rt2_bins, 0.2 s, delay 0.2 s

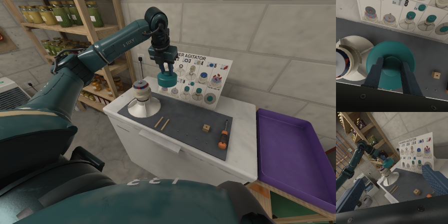R 402 -224 1223, 50 86 -7, 80 -49 -36, 110. L 565 292 1112, 35 0 -94, 0 -100 0, 34. Camera 102 38 1355, 63 34 -70, 47 -88 0

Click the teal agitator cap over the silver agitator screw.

0 128 128 128 128 128 128 0 123 150 127 128 128 137 198
